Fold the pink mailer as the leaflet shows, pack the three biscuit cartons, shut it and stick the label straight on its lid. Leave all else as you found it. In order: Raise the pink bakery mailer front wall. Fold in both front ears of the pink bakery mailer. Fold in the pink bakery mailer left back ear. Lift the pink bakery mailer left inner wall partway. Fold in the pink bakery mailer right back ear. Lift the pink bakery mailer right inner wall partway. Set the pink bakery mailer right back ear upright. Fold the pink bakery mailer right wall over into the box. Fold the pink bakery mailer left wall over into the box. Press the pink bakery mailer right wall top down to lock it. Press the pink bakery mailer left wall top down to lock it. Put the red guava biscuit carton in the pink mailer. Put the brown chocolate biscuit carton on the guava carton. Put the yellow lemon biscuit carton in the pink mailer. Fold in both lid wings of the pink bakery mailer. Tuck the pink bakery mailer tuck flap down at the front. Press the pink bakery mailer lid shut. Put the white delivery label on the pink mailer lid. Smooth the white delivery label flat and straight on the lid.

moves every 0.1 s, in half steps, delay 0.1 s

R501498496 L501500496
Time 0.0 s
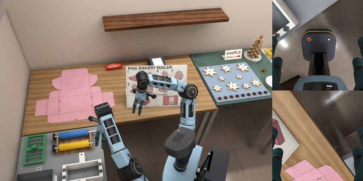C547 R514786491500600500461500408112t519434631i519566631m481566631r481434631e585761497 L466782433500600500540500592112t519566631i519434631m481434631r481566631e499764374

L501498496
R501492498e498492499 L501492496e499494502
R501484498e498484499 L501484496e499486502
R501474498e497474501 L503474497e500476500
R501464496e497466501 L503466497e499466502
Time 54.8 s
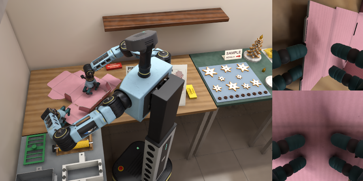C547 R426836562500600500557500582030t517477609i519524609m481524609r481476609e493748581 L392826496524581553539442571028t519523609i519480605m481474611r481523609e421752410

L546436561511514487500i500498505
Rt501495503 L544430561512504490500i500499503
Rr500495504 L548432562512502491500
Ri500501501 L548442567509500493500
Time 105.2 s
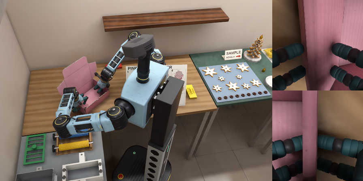C547 R443832566472594522562500579003t519486607i519505606m481504606r481484607e508740595 L412825519506595530564474572033t519524610i519476609m481476609r481525609e416754429

L490510511484490545500
L493502506r500498500
Li500501499
Li500502499
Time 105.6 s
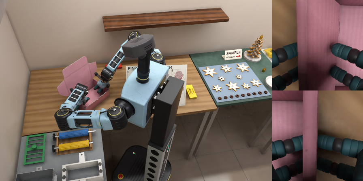C547 R443832566472594522562500578003t519486606i519505606m481504606r481484607e508740595 L410827521477595519563500577033t519524609i519475610m481475609r481525609e416752438

hold
L498502499t500495500i500501500m500501500r500499500
L494508498503500503500i500499500m500501500r500499500
L488516498504500506500t500495500i500499500m500501500r500501500
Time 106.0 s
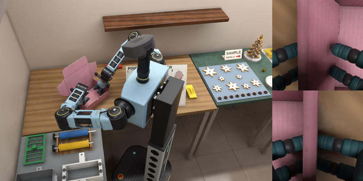C547 R443832566472594522562500578003t519486606i519505606m481504606r481484607e508740595 L410827521476595519563500577030t519522609i519475610m481475609r481524609e416752438

L483522494504500506500t500495500m500501500r500501500
L481524493504500506500t500495500m500499500r500500501
L485520495t500499499i500504498m500504498r500495498
L487514495503500503500t500499499i500505498m500505498r500494498
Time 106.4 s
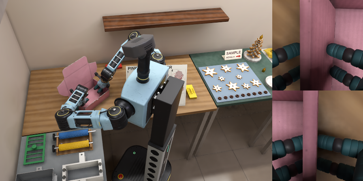C547 R443832566472594522562500578003t519486606i519505606m481504606r481484607e508740595 L408830521474594521563500577026t519517609i519475610m481475609r481525609e416753437

R502502501 Lt500498499i500507497m500507497r500493497
R502500501t500510491r500506499 Lt500497499r500495498
R504498501 L496502494t500496499i500505498m500505498r500495498
Lt500496498i500504498m500504498r500495498
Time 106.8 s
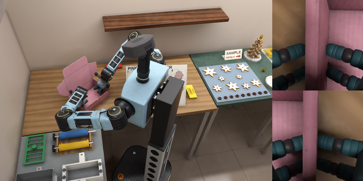C547 R443832566472594522562500578003t519486607i519505606m481504606r481484607e508740595 L406831521473594522564500577019t519516608i519480607m481481607r481519607e416754437

R505496504 L496500492t500495498i500504498m500504498r500495498
L493500491t500495498i500504499m500504499r500495498
R507498505 Lt500494498i500504499m500504499r500495498
Rm500491492r500508497 Li500504499m500504499r500494498
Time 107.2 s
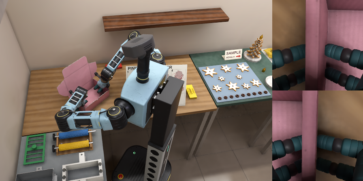C547 R443832566472594522562500579003t519485607i519504606m481503606r481483608e508739596 L406831521473594522564500577013t519514607i519484605m481485606r481517607e416754436

L495500492t500494497i500504498m500504498r500494497
Lt500494497m500504498r500494497
Lt500494497i500504498r500494497
Lt500492496i500505497m500506497r500492496
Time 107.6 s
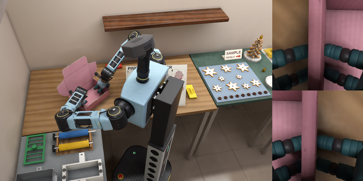C547 R443832566472594522562500579003t519485607i519504606m481503606r481483608e508739596 L406831521473594522564500577009t519513607i519487605m481487606r481514607e416754436

hold
Lt500492496i500506497m500507496r500492496
Lt500492496i500507497m500507496r500493497
Lt500491496i500507497m500508496r500493497
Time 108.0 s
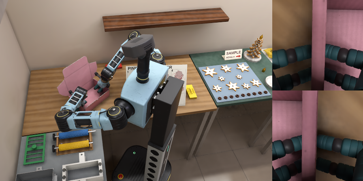C547 R443832566472594522562500579003t519485606i519504606m481503606r481483608e508739596 L406831520473594522564501577004t519510607i519490604m481489605r481510606e416754436

R505500504 L496498492
R506500507 L493498491t500491494i500508495m500509494r500492495
R508500507
L493498491t500490492i500508493m500509492r500491493
Ri500490492m500492493r500509496
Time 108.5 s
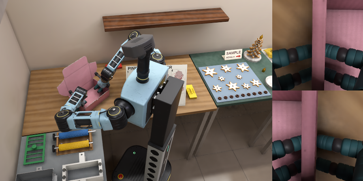C547 R443832566472594522562500579003t519485607i519504606m481503606r481483608e508739596 L406831520473594522564500577003t519510608i519490605m481490606r481510607e416754436

hold
hold
R505494498508504495500t500508494i500493494m500494495r500507497 L493496495493500506500t500493495i500506496m500507495r500493496
R501492492514508490500t500503498i500498498m500498498r500502499 L494494498487500512500t500498499i500502499m500502499r500498499
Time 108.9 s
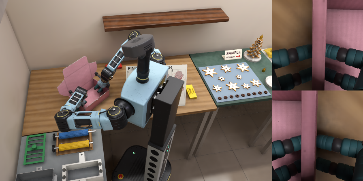C547 R443832566473594523562499578003t519485607i519504606m481503606r481483608e508739595 L406831520472594522564501577003t519510608i519491605m481490606r481510607e416754436

R500496489515508488500t500499500i500501500m500501500r500499500 L496500501484500513500t500501500i500499500m500499500r500501500
R497506490512504490500 L500508500488500510500t500503500i500498500m500498500r500503500
R498516495508502496500 L504514501m500498499
R498520495508500503500 L504516501498500506500
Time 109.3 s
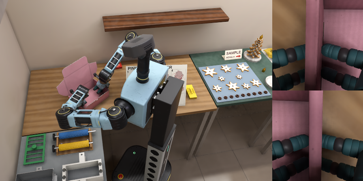C547 R443832565479593530564490576007t519484607i519507607m481505607r481482608e503739593 L405832520466593515564511576008t519512608i519488606m481488607r481512607e417753440

R497524497508500507500 Li500500499
R496530499510500508500m500499499 L501510503503500503500i500501498
R496530499i500498498 Li500502498m500501499r500499500
R498530499i500497498m500498499 L499510502m500502499
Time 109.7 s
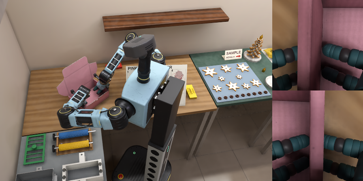C547 R443832565477592531564490576007t519484607i519507607m481505607r481482608e502740592 L405833520465592515563512576011t519513608i519486606m481486606r481513607e417754441

R500522500506500500500 L499514502503502503500i500503498
R497502501500500500500 L497502501500500500500i500504498
Ri500496498 Lm500503499
Rm500498498
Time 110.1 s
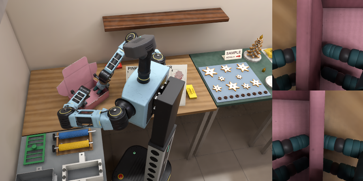C547 R443832565479594528564491576007t519484607i519507606m481505607r481481608e503740593 L405833520464592514563513577011t519513608i519486606m481486606r481512607e417754441

Ri500496498m500497498 Li500504498m500503498
Li500505498m500503498
R498500499504500501500t500492502i500511500m500513500r500493501 L500498500501502498500t500508501i500496500m500495500r500508501
R497496497504502499500t500490502i500515500m500517500r500492500 L500494500501504496500i500493501m500492501r500509501
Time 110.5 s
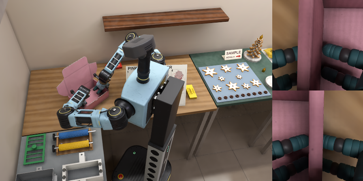C547 R443832565478593529564491576007t519483607i519506607m481505607r481481609e503740593 L405833520464592514563513577010t519513608i519487606m481487606r481512607e417754441

R498494495i500518501m500520501r500492501 L498490499499506496500t500508501i500491503m500490502r500508502
R499494491503504497500t500500501i500510502m500510502r500499500 L497488497500508494500i500492502m500494502r500505501
R502496490503504497500i500504502r500503500 L498490495500508494500i500497502
R501502492 L499496496
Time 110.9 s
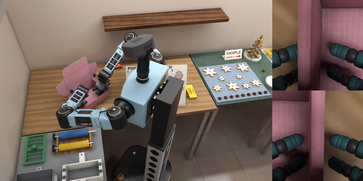C547 R443831565480593531565489575030t519476609i519522608m481523608r481475609e502740592 L404832520467593515565511575028t519522609i519478608m481478608r481521609e417754441

R501508496504502501500 L499504497502502501500m500500501
R500514500507500505500 L500512500503502503500i500500501
R500520500508500507500 L500514500504500506500
R500526500508500507500 L500512500
